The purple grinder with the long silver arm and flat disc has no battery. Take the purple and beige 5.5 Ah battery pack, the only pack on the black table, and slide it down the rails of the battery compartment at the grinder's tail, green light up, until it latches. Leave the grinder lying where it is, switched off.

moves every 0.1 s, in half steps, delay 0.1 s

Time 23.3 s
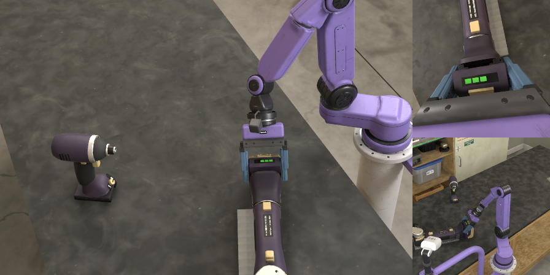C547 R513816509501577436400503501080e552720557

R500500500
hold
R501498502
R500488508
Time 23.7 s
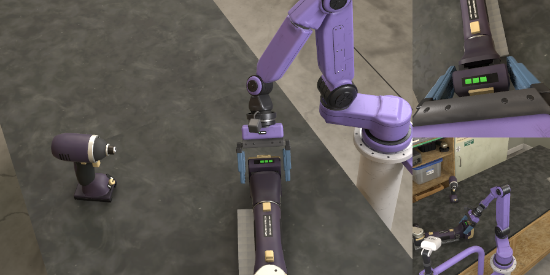C547 R513816509502577436400503501094e552720557

R499474518
R499450535
R498428547e568500540
R498414547
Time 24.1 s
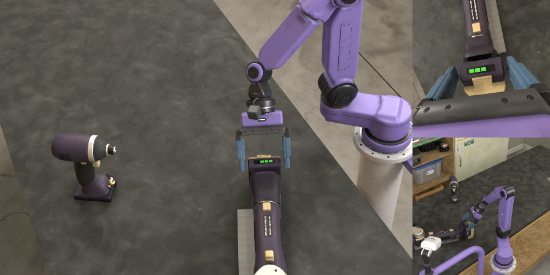C547 R513806516501577436400503501094e563719563

R500410541
R500420533
R500436525
R500456516
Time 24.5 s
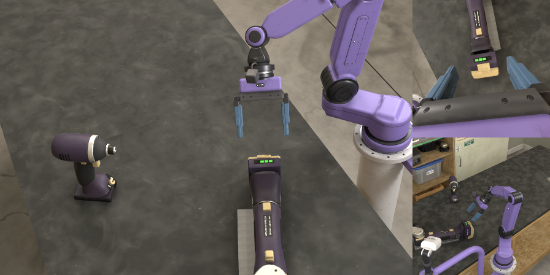C547 R513788523501577436400503501094e574720567

R499474510
R500488502
hold
hold
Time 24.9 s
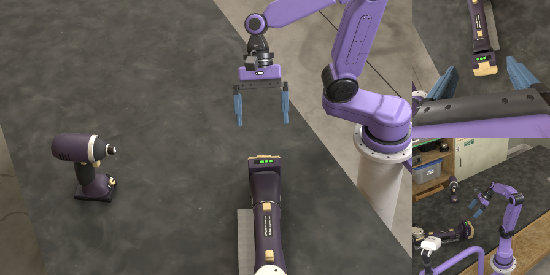C547 R512785525502577436400503501094e576720567

hold
hold
hold
hold
